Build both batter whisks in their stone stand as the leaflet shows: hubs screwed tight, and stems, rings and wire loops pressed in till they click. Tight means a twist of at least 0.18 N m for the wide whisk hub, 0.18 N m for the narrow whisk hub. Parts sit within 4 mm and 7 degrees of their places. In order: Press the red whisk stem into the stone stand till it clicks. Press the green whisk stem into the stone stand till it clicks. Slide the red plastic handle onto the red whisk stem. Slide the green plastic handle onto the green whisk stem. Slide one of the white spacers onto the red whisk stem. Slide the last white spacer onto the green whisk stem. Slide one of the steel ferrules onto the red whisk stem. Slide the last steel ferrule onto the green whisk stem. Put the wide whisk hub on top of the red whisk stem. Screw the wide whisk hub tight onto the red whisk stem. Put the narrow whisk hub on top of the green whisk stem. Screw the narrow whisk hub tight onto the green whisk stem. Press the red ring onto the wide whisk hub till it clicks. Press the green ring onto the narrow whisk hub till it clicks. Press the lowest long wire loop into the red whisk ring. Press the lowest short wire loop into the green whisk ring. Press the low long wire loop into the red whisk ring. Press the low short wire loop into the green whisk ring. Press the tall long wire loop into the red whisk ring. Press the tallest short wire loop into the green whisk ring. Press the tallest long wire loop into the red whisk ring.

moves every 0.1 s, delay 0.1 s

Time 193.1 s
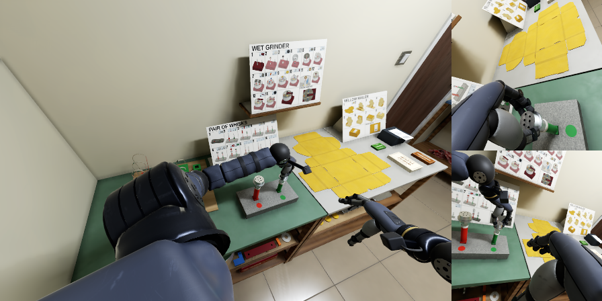C542 R591622311476593528519477595096t515488623i521606624m504606625r487607622l472604602e605591195 L568650378500600500426500432023t517474624i523437625m506435625r490459558l479459552e473614338 E561542

L499500502500539499500r500499499l500499499
L499500502500539499500
L500499503500538500500
L500499503500538500500
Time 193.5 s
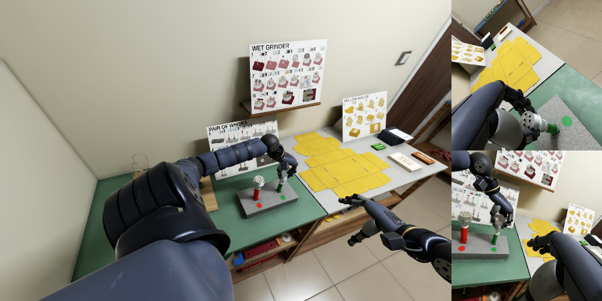C542 R591622311476593528519477595096t515488623i521606624m504606625r487607622l472604602e605591195 L567650378500600500401500484023t517473624i523436625m506435625r490458556l478458551e470606346 E561542

L500499503500539499500t498466486r499499499
L500499503500539499500
L501499502500539500500
L501499502500539500500
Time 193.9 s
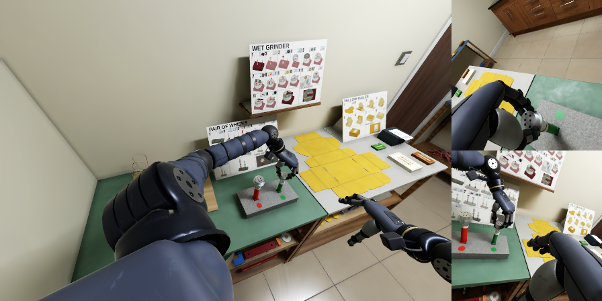C542 R591622311476593528519477595096t515488623i521606624m504606625r487607622l472604602e605591195 L567650378500600500408500540023t518473624i523436625m506435625r490457556l478458551e480601349 E561542

L501499502500537500500
L501499502500524500500t495467486i498518493
L501498502500510500500
Lt492467486
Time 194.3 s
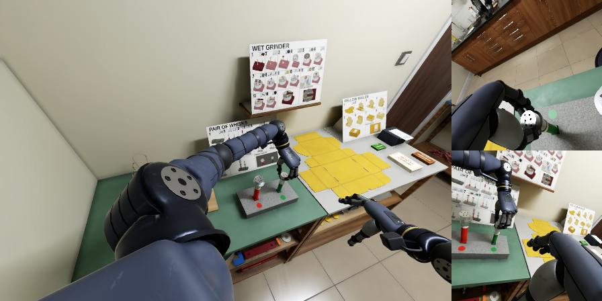C542 R591622311476593528519477595096t515488623i521606624m504606625r487607622l472604602e605591195 L567650378500600500438500578022t521473624i523436625m505436625r490457556l478458551e495596350 E561542

hold
L502499502500501500500
L502499502501507500500t491468486
L502499503501513500500
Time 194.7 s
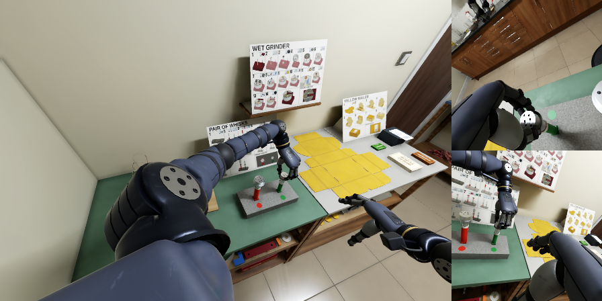C542 R591622311476593528519477595096t515488623i521606624m504606625r487607622l472604602e605591195 L567650378500600499440501580022t520473624i524436625m505435625r490457556l478458551e496596350 E561542

L503499503500511500500t490468486i497516494m500517492
hold
hold
hold
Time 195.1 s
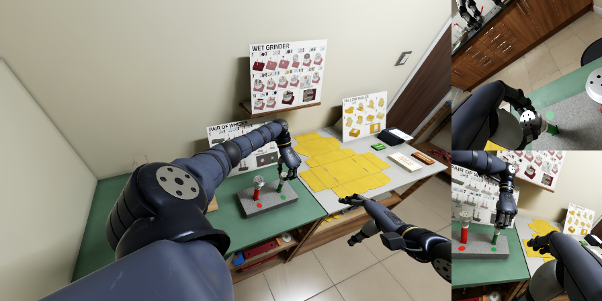C542 R591622311476593528519477595096t515488623i521606624m504606625r487607622l472604602e605591195 L567650378500600499450500587022t519472624i524436625m505435625r490457556l478458551e501594350 E561542

Lt495482494i499509497m500510496
Lt500498500i500501500m500501500
Lt500501500i500499500m500499500
Lt499503500i499498500m500498500
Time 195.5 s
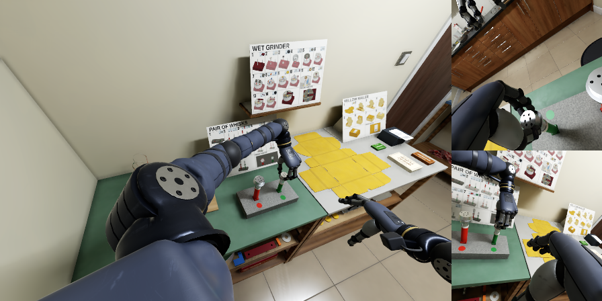C542 R591622311476593528519477595096t515488623i521606624m504606625r487607622l472604602e605591195 L567650378500600500450500587024t521473624i525434625m505434625r490457556l478458551e501593350 E561542

L501499501t498503500i499498500m500497500
Lt498506500i499495500m500493500r500501502l500501501
Lt497514500i500485499m501485500r500502504l500502504
Lt497516500i499481499m501484500r500501503l501503504
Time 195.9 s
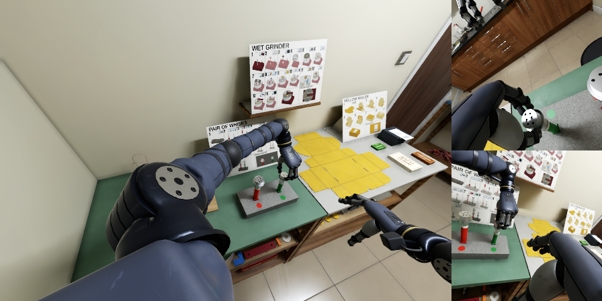C542 R591622310476593528519477595096t515488623i521606624m504606625r487607622l472604602e605591194 L567650378500600500451500587035t519478624i524429626m505428625r490458557l478458551e501593350 E561542

Lt497512500i500487500r500501506l501502505
Ll501500503
Lr500500504l500500503
Lt499500500r500500502
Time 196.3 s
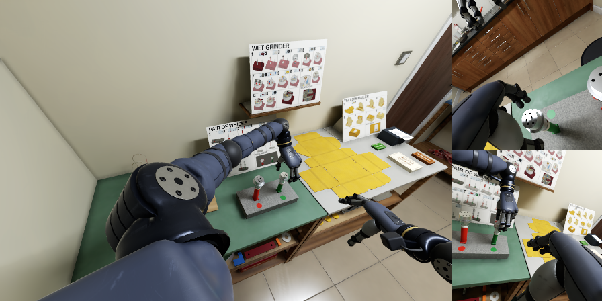C542 R591622311476593528519477595096t515488623i521606624m504606625r487607622l472604602e605591194 L567650378500600500451500587063t516492624i524414625m506415625r490459563l479461557e502593350 E561542

Lr500500502l500500502
hold
Lr500500502
Lr500501501l501500501
L500493500
L500481500
L496468499500497500500
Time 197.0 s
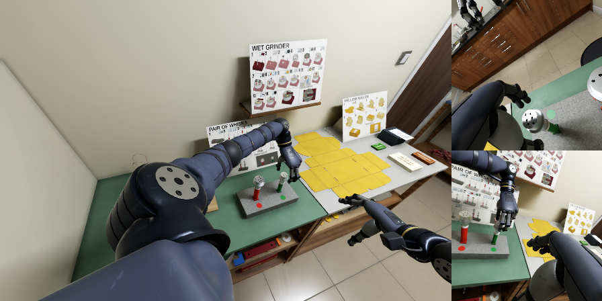C542 R591622310476593528519477595096t515488623i521606624m504606625r487607622l472604602e605591194 L567649378500600500451500587063t515492624i524414626m506414625r490460566l479461559e501593350 E561542

L490459498500493500500
L479459496500491500500
L466467493500489500500
L456480491499488500500
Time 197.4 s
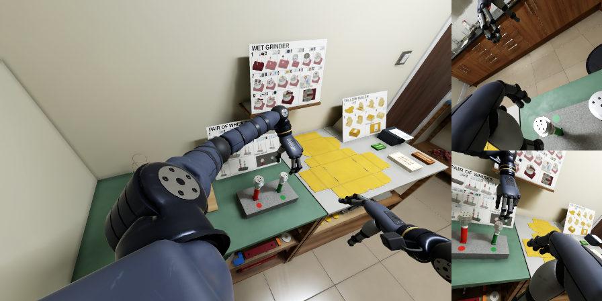C542 R591622311476593528519477595096t515488623i521606624m504606625r487607622l472604602e605591194 L563633378500600500443500582063t515492624i524414626m506414625r490460566l479461559e490592354 E561542

L450493490499487500500
L452502490499487500500e433489497
L459506491499489500500e440478497
L464508493499490500500
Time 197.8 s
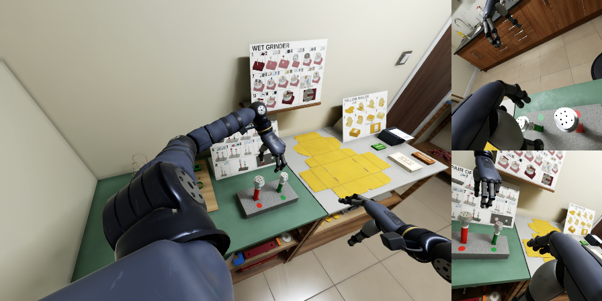C542 R591622310476593527519477595096t515488623i521606624m504606625r487607622l472604602e605591194 L543628373500600501429500570063t515492624i524414626m506414625r490460566l479461559e462590354 E561542

L467510493499490500500e457482491
L469511492499490500500e464498484
L469512493500490501500e470515477
L465514493500489501500e471529467
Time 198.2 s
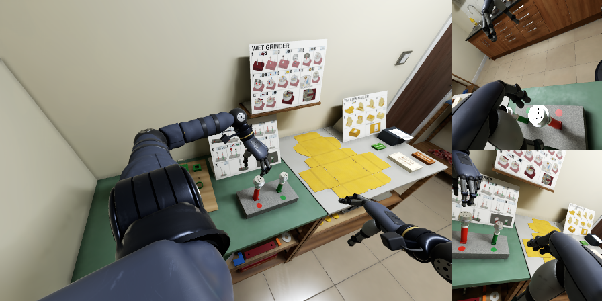C542 R591622311476593528519477595096t515488623i521606624m504606625r487607622l472604602e605590194 L528632370501600500419501558063t515492624i524414626m506414625r490460566l479461559e442583350 E561542

L458516491500487500500e467531458
L452518490500485501500
L450519490500484501500
L451519490500484501500
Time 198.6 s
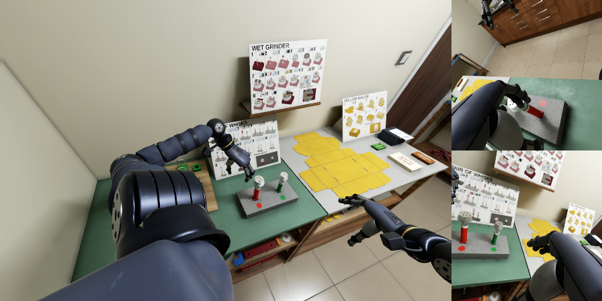C542 R591622310476593527519477595096t515488623i521606624m504606625r487607622l472604602e605591194 L511639366501600500409501541063t515492624i524414626m506414625r490460566l479461559e427595332 E561542

L452519490499484501500
L452519490499484501500
L452519490500485501500
L453520489500485500500
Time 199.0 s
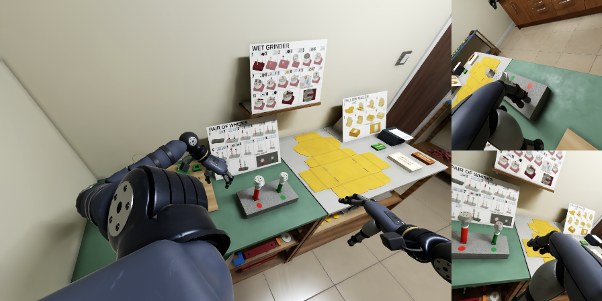C542 R591622310476593528519477595096t515488623i521606624m504606625r487607622l472604602e605591194 L489647362501600500402501518063t515492624i524414626m506414625r490460566l479461559e416600310 E561542

L454521490500486500500
L454523490500487501500e500511456
L456525491500487501500e505513459
L459529491500488500500e505509467
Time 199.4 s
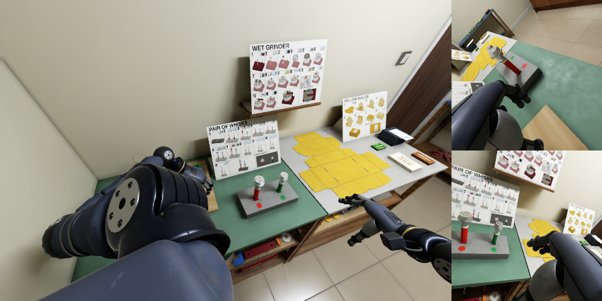C542 R591622311476593528519477595096t515488623i521606624m504606625r487607622l472604602e605591195 L469656358501600500400501496063t515492624i524414626m506414625r490460566l479461559e412603289 E561542

L462533492500490501500
L471535493500492501500
L484534496500494500500
L495526499
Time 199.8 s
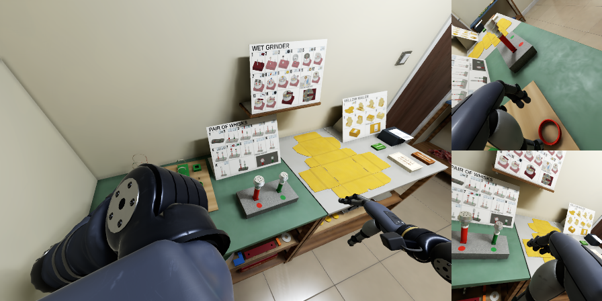C542 R591622311476593528519477595096t515488623i521606624m504606625r487607622l472604602e605591195 L452670355500600500402500480063t515492624i524414626m506414625r490460566l479461559e414607278 E561542

L500512500500499501500
hold
L500499500500500500500
hold
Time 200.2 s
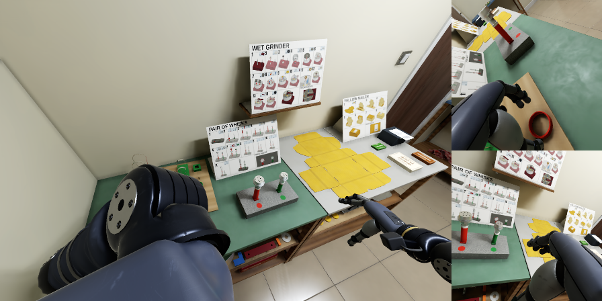C542 R591622310476593527519477595096t515488623i521606624m504606625r487607622l472604602e605591194 L451677354500600500403500477063t515492624i524414626m506414625r490460566l479461559e416609277 E561542

L500500500
L500506500
L501517500
L502523500
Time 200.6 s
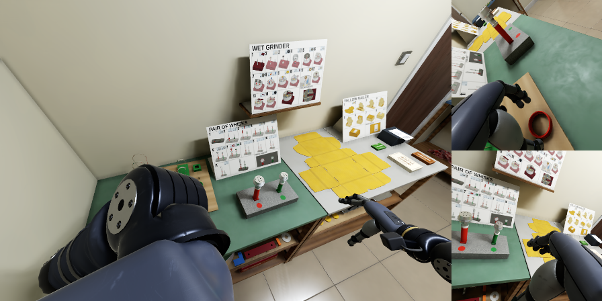C542 R591622311476593528519477595096t515488623i521606624m504606625r487607622l472604602e605591194 L451678354500600500403500477063t515492624i524414626m506414625r490460566l479461559e416609277 E561542

L501521500
L500514500
hold
hold
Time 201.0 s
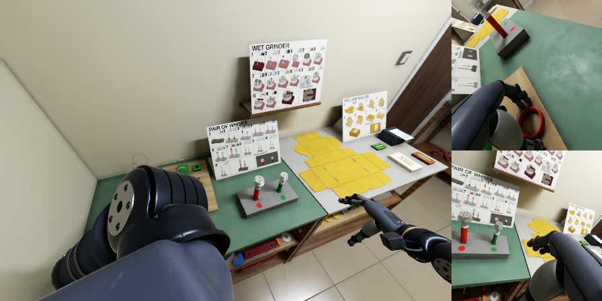C542 R591622310476593527519477595096t515488623i521606624m504606625r487607622l472604602e605591194 L451686354500600500403500477063t515492624i524414626m506414625r490460566l479461559e419613279 E561542

Lt500496500i500503500m500503500
Lt500495500i500505500m500505500
Lt500495500
Lt500495500i500505500m500505500
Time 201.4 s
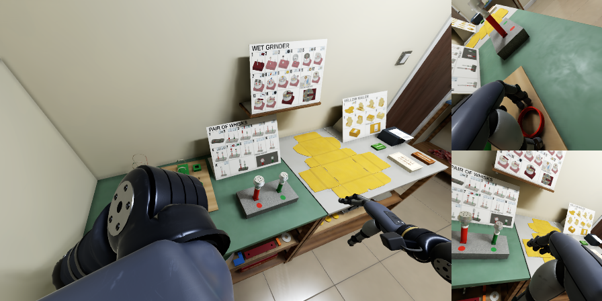C542 R591622311476593528519477595096t515488623i521606624m504606625r487607622l472604602e605591194 L451686354500600500403500477057t515489624i524417626m506417625r490460566l479461559e419613279 E561542

Li500505500m500505500
Lt500496500i500505500m500505500
Lt500496500i500505500m500505500
Lt500496500i500505500m500505500
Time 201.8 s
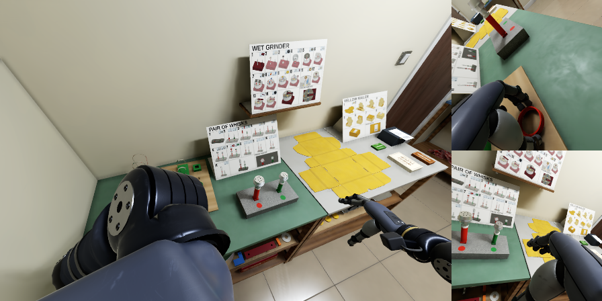C542 R591622311476593528519477595096t515488623i521606624m504606625r487607622l472604602e605591195 L451686354500600500403500477048t515486624i524423626m506423625r490460566l479461559e419613279 E561542

Lt500501500i500506500m500502500
Lt500493499i499503499m500503499
Lt501474495i498511498m500511497r500499498l500500498
Lt504458487i498518495m500518494r500500497
L500499500t505454483i498522494m500521492l501500497
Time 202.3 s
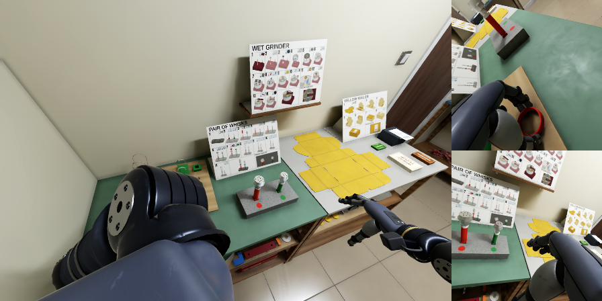C542 R591622311476593528519477595096t515488623i521606624m504606625r487607622l472604602e605591194 L451686354500600500403500477043t515484624i523426625m506425625r490460565l479461559e419613279 E561542

L501491500t505454482i498524493m499523491r500500497
L502479501i497525493m499524491r500500497l501499498
L508468501l500500498
L516461502500499500500r500500497l500500498
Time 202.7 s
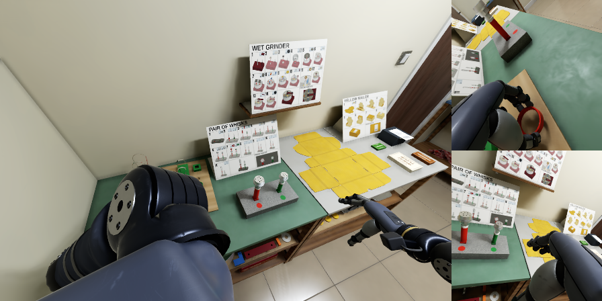C542 R591622310476593527519477595096t515488623i521606624m504606625r487607622l472604602e605591194 L452680355500600500403500477041t515482624i525427625m504425625r490460562l479460556e418611278 E561542

L525459504
L533461505r500499497l500499498
L538466506
L541470506500499500500
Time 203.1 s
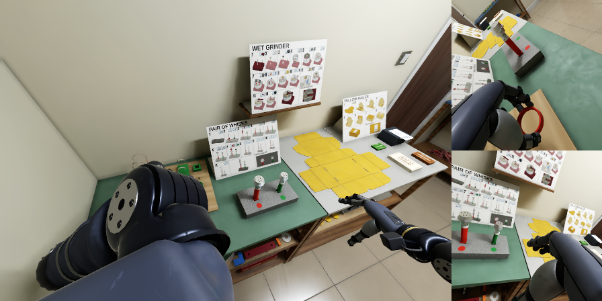C542 R591622311476593528519477595096t515488623i521606624m504606625r487607622l472604602e605591195 L464663356500600500403500476041t515482624i526427625m504425625r490460559l479460553e415607279 E561542

L544473506m501524491r500499498l500499498
L545474507500499499500
L546476508
L547478507r500499499e515509533
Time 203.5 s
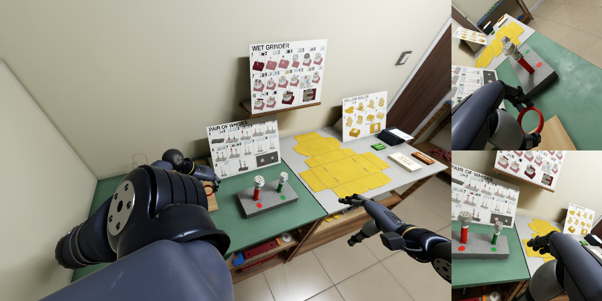C542 R591622311476593528519477595096t515488623i521606624m504606625r487607622l472604602e605591195 L484651359500600500403500475041t515482624i526427625m505425625r490459557l478459551e416609289 E561542

L548479507500499500500e519510535
L548480507
L548480507
L548480507500499499500
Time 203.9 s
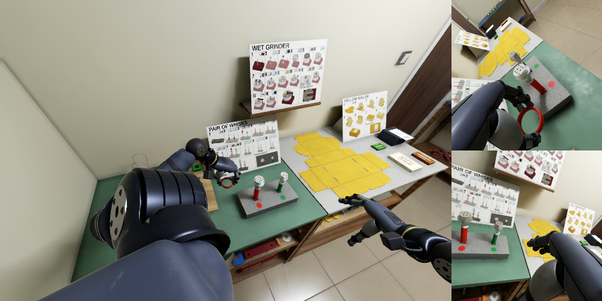C542 R591622311476593527519477595096t515488623i521606624m504606625r487607622l472604602e605590194 L505642362500600500403500474041t515482624i526427625m505425625r490458556l478458551e423612304 E561542

L549482508
L549484508
L548489507500499500500
L544497506
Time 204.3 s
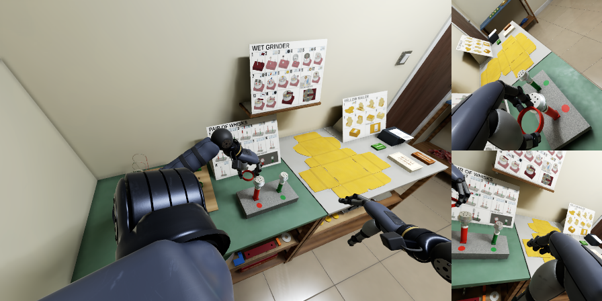C542 R591622310476593527519477595096t515488623i521606624m504606625r487607622l472604602e605590194 L526634366500600500404500473041t515482624i526427625m505425625r490458556l478459551e436612322 E561542

L528509504
L511518501
L501515499
hold
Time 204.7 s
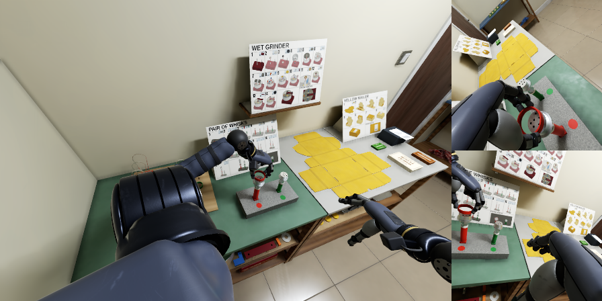C542 R590622310476593527519477595096t515488623i521606624m504606625r487607622l472604602e605590194 L536639367500600500404500472041t515482624i526427625m505425625r490458556l478458551e445613329 E561542

Li495525492r499499500
hold
hold
L501501499499500500500
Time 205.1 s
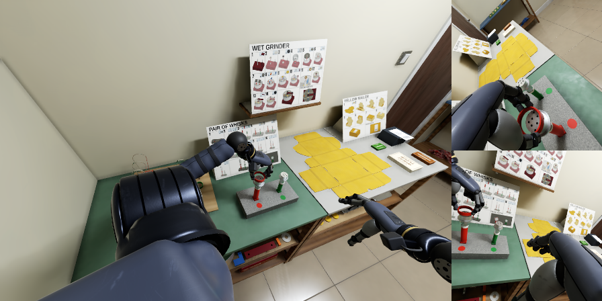C542 R591622311476593528519477595096t515488623i521606624m504606625r487607622l472604602e605590194 L536640367500600500404500472041t515482624i524427625m505425625r490457556l478458551e444613328 E561542

L501502499498500499500
L501502499
L501503500499500500500
L500503500
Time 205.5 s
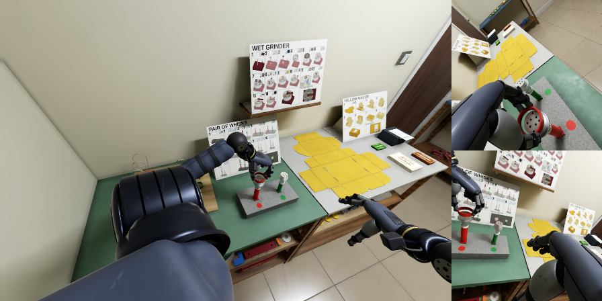C542 R591622311476593528519477595096t515488623i521606624m504606625r487607622l472604602e605591194 L537640367501600498404501472041t516482624i524427625m505426625r489457556l478458551e445614328 E561542

L500503500
L500504499
L500507499
L500508500
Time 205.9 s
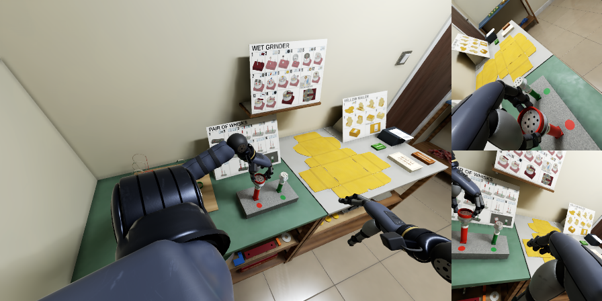C542 R591622311476593528519477595096t515488623i521606624m504606625r487607622l472604602e605591194 L537642367501600498404500472041t516482624i524427625m505426625r489457556l478458551e445614328 E561542

L500509500e502505495
L500511500
L500512500
L499515500
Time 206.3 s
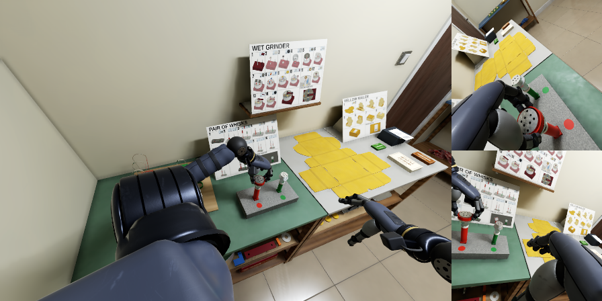C542 R591622311476593528519477595096t515488623i521606624m504606625r487607622l472604602e605591195 L537645367501600498404501472041t516483624i524427625m505426625r489457556l478458551e446616326 E561542

L499517500m501522493
L499510500i497523493m501522492
L499501500
L499498500
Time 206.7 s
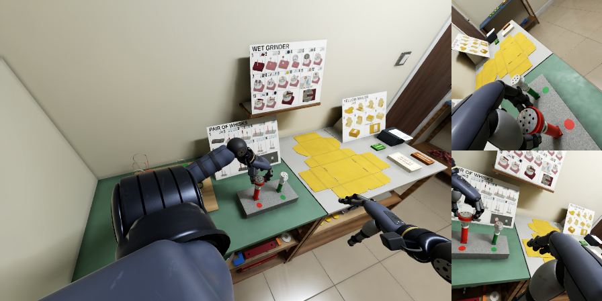C542 R591622311476593528519476595096t515488623i521606624m504606625r487607622l472604602e605591195 L537646368502600499404501472041t516483624i524427625m506426625r489457556l478458551e446616326 E561542

L499496499
L499495499
hold
L500496499
hold
